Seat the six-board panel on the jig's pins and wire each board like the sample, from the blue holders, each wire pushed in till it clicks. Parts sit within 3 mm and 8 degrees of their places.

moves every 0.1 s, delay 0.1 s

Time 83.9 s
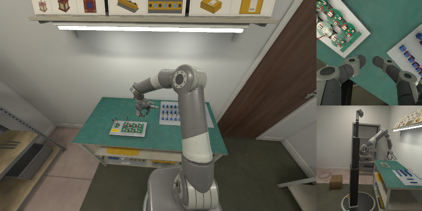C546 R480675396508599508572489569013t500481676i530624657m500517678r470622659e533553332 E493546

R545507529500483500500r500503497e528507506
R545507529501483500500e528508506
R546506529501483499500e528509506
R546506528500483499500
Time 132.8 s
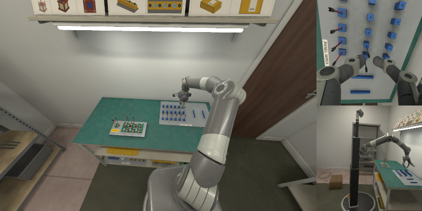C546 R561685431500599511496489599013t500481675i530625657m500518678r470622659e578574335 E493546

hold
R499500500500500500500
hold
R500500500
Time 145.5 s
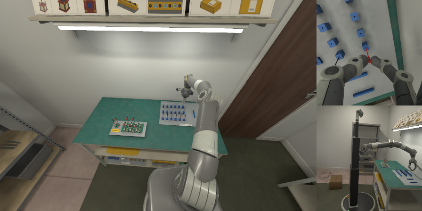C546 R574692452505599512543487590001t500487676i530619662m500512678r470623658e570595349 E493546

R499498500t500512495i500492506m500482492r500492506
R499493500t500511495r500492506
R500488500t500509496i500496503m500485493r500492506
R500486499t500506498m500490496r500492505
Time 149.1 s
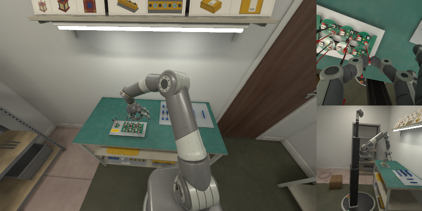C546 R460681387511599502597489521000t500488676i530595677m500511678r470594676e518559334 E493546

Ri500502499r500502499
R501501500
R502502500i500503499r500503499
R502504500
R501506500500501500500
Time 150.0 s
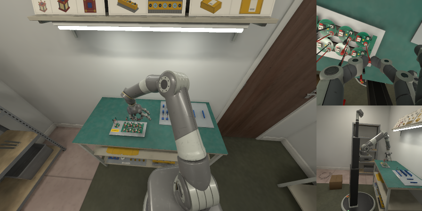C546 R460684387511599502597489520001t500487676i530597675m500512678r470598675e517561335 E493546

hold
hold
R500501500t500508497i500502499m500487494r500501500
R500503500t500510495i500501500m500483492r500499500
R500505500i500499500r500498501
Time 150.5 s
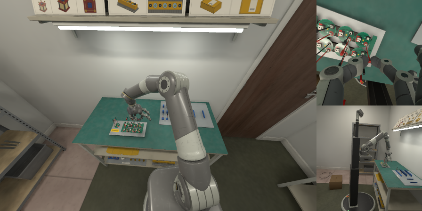C546 R460685387511599502597489520001t500487676i530598675m500511678r470598675e517561336 E493546

R500506500t500511495i500497501
R500507499t500511495m500481491r500498501
R500508499t500513494m500478489
R501508499t500515493m500474487
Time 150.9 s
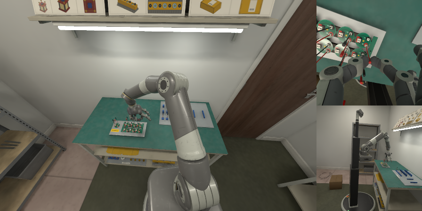C546 R460686388510599502597489520000t500488675i530596676m500511677r470596676e517561336 E493546

Rt500517492m500471485
Rt500519491i500499500m500468483
Rt500521490m500465481
R501506500t500516493m500473487
R501503500t500505498i500501500m500490497
R501500500t500499500m500501500
R501499500t500498500m500502500
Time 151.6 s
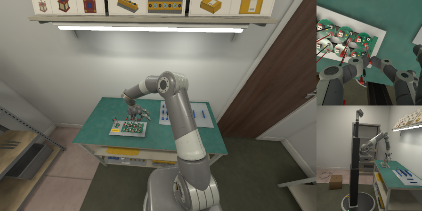C546 R460686388511599502597489520001t500487675i530596676m500512678r470595676e517561336 E493546

R501498500t500497500m500503500
R500496500t500497500m500503500
R500493500t500498499
R500489500
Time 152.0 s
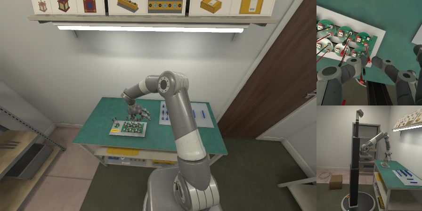C546 R460684387511599502597489520008t500484675i530596676m500515678r470595676e517560335 E493546

R501484500500499500500t500498500i500513493m500501500r500513493
R503476501500495500500t500497501i500517491m500501500r500520489
R509471503500491499500i500517490m500501500r500520488
R525477510500487499500i500516489m500501500r500516489e521488494
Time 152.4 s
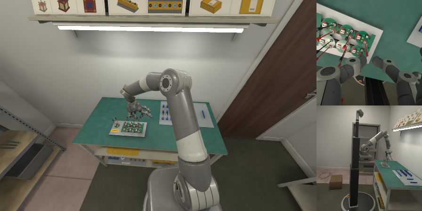C546 R461676388510599503596489525010t500482675i530609669m500516678r470610668e519557332 E493546

R541489515499485500500i500513490r500511491
R549500519499484500500t500499500
R548504519500484500500i500504496r500503497
R547506518500484500500i500502498
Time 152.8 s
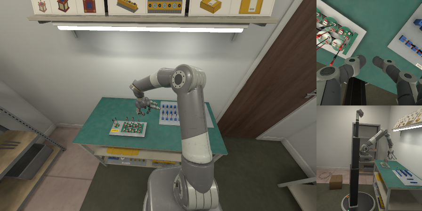C546 R481672395510599505586489550012t500481676i530623658m500517678r470620661e532552330 E493546

R549506519500484500500r500503497e531501502
R550507519500485500500r500503497e531503503
R550507519500485500500e529504502
R548506518500484500500r500503497e528505501
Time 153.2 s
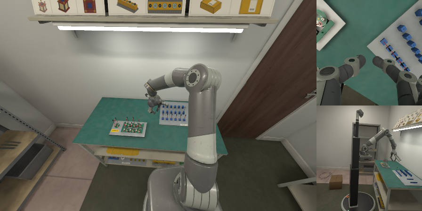C546 R503675404508599507571489569013t500481676i530624657m500517678r470619662e546553331 E493546

R548505518500484500500e528506501
R549506519500485500500r500503497e528508501
R549507519500485499500r500507494e528509501
R549506519500484499500r500507494
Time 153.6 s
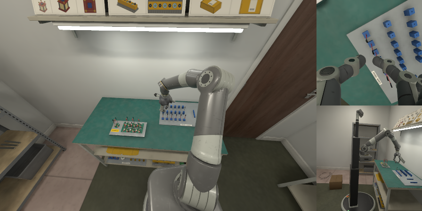C546 R525678412506599509552489585013t500481676i530624657m500517678r470618663e559556331 E493546

R548506519500484500500r500508493
R549506519501485500500r500503497
R549506518501485500500
R548505518500484500500e528518501
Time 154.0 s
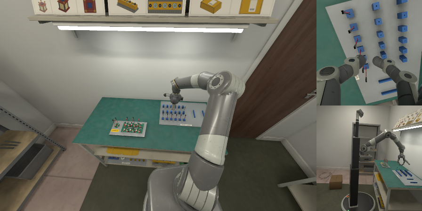C546 R547681420504599510530489595013t500481676i530624657m500517678r470624657e570562331 E493546

R548506519500484500500e528521502
R547507518500485500500e524521502
R542506516501485500500e520519502
R531505512501487499500e515516502
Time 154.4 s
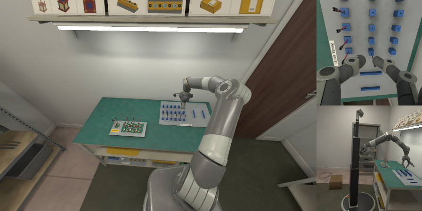C546 R567683427500599511506489599013t500481676i530624657m500517678r470625657e581571332 E493546

R520505508500490499500e510513502
R508504504e504506501
R502501501501499500500e501500500
hold
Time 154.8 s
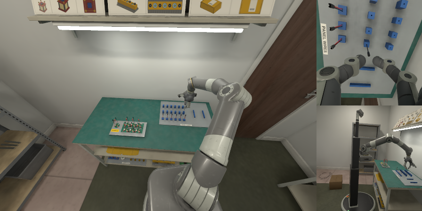C546 R572685429500599511497489599013t500481676i530624657m500517678r470625657e584575333 E493546

hold
R500504500500499500500
R500508500
R500511500
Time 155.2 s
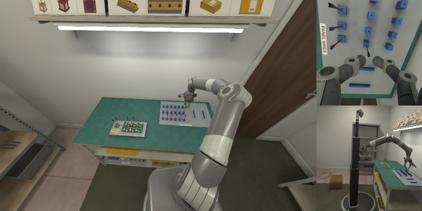C546 R572687429500599511496489599013t500481676i530624657m500517678r470625657e584576333 E493546

R499513500500500499500
R499513500
R499510500t500503500m500496500
R500505500t500504500
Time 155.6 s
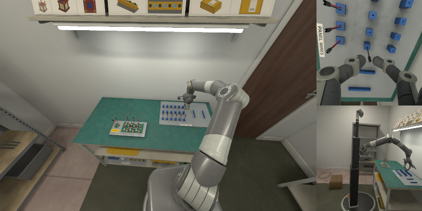C546 R572692429500599511496489599012t500481676i530624657m500516678r470625657e584578335 E493546

R500502500500502500500t500504500m500496500
Rt500504500m500495500
Rt500504500
Rt500504500m500500501
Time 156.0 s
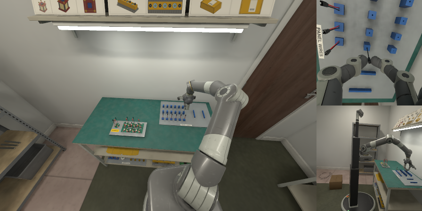C546 R572692430501599511497489599003t500485676i530624657m500512678r470625657e584578335 E493546

Rt500501499m500496498r500499501
Rt500505498i500495504m500489495r500495504
R500499500t500508496i500493506m500483492r500493506
R500496500t500510496i500492506m500483492r500492506
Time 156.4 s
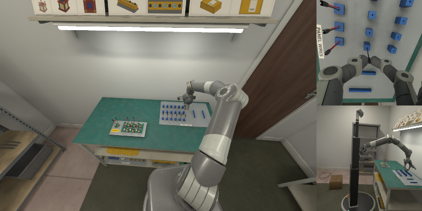C546 R572692430501599511497489599001t500486675i530622659m500511678r470622659e584578335 E493546

R500492499i500492506m500483492r500492506
R500487499t500510496i500492506r500492506
R500485499i500492505r500492505
R499485500i500492505r500492505
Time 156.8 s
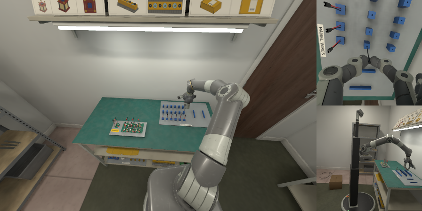C546 R572688429501599511497489599000t500487675i530611667m500510677r470611667e583576334 E493546

R499484500500501500500i500492505r500492505
R499478500500504500500i500492505r500492505
R498472499500508500500i500492505r500492505e496487493
R494462498500512500500i500493504r500492504
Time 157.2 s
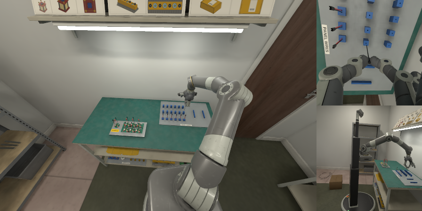C546 R572678429501599511504488599000t500487675i530601673m500510677r470602673e582570331 E493546

R488455496500514500500
R476456492500514500500
R466464488499515500500r500497501
R458478486499515500500e480479492
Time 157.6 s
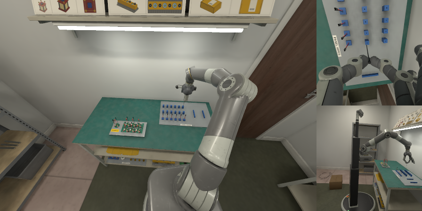C546 R562660426504599511526488596000t500487675i530597676m500510677r470596676e574558326 E493546

R452491484500514501500
R451502483500514500500
R450507482499514500500
R450511482499514501500
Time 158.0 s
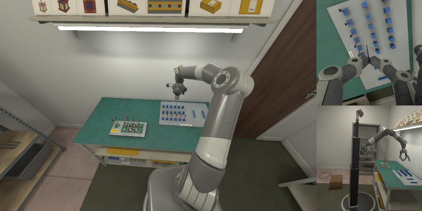C546 R540659419506599510546488588000t500487675i530597676m500510677r470594676e564552325 E493546

R451512483500514501500e479497504
R451512483500514500500e478499505
R451512483500514500500e476500506
R451512483500514500500e475500506
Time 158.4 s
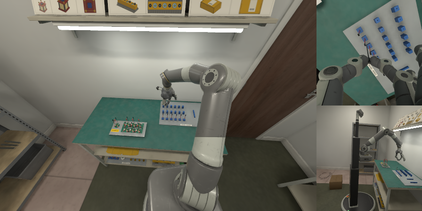C546 R521664412508599509562489577000t500487675i530597676m500510677r470594676e556551327 E493546

R451512482500514500500e474501507
R451512482500514501500e473503507
R451512482500515501500e473505507
R451512483500515500500e472507507
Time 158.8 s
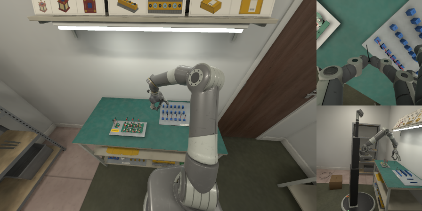C546 R497670404509599506580489559000t500487675i530597676m500510677r470594676e542552330 E493546

R451512483500514500500e470508508
R451512483500514501500e470508507
R452512483500514501500e470510506
R454512483500514500500e470512506
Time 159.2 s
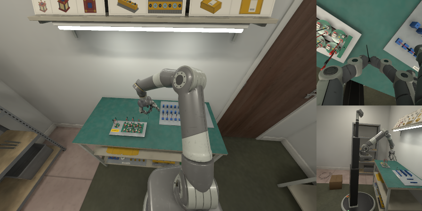C546 R475675397510599504591489540000t500487675i530597676m500510677r470594676e528556334 E493546

R458512485501514500500e472512505
R471512490501512501500
R484511494500508501500
R494506498500504501500
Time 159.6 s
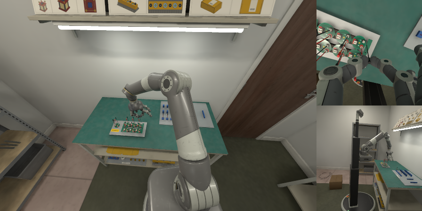C546 R461681392511599502597489522000t500487675i530597676m500510677r470594676e519561336 E493546

hold
R500500500500500500500
hold
hold
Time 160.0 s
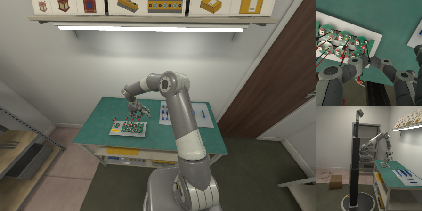C546 R461681392511599502597489521000t500487675i530597676m500510677r470594676e518561336 E493546

R500502502
R499505503
R499506502
R500506501
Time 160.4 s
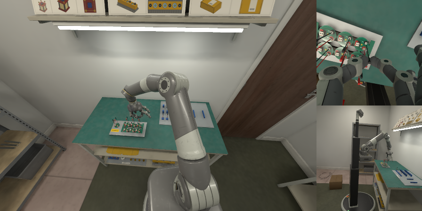C546 R460683393511599502597489521000t500487675i530597676m500510677r470594676e518563337 E493546

R501506500
R500505500
R500503500
hold
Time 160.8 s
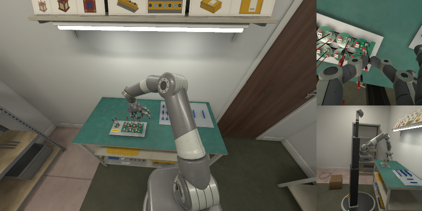C546 R460685393511599502597489521000t500487675i530597676m500510677r470594676e517564338 E493546

hold
R500500500t500511495i500499500m500484493
Rt500513494m500481491r500501500
R500502500t500520490i500500499m500470484r500502499
R500503500t500521489m500467482
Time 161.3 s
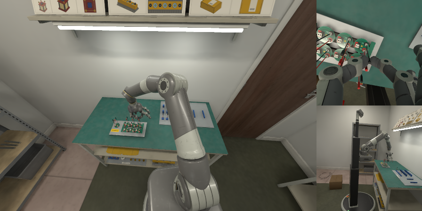C546 R460685393511599502597489521000t500487675i530596676m500510677r470595676e517564338 E493546

R500505500t500521489i500499500r500499500
R500507499
R500508499
R501509499
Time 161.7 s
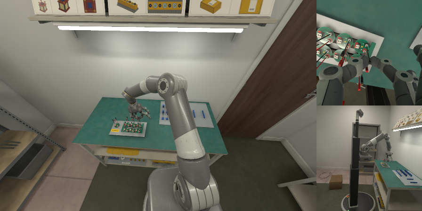C546 R460686393511599502597489521000t500488674i530595676m500510677r470595676e517564338 E493546

hold
R500508499
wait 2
R500504499t500514493m500474487
R500501499t500505498m500491496
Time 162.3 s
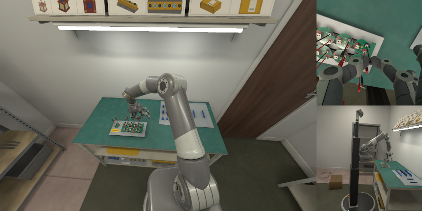C546 R460687393511599502597489521000t500489674i530595676m500511678r470594676e516564338 E493546

R501500500t500499500m500501500
R501499500t500498500m500501500
R500497500t500497500m500502500
R500494500t500497500m500502500
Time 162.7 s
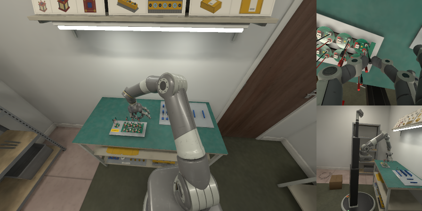C546 R460686393511599502597489521004t500486674i530595676m500514678r470594676e517564338 E493546

R500488500i500502499m500503500r500502499
R501483500t500499500
R502478500500495500500t500498501i500514493r500514493
R505475501500490499500t500497501i500520488m500501500r500517491e510488493
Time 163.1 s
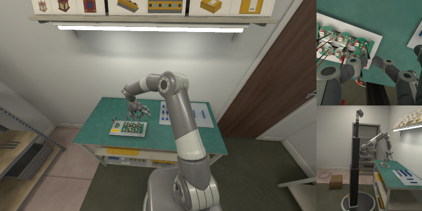C546 R461680393511599502597489522008t500484674i530597675m500516678r470596675e517562336 E493546

R515481505500486499500m500501500r500520488
R524490509500483499500t500497501i500514490r500517488
R528500510501482500500i500509493r500512491
R529506510501483500500i500507495r500507494
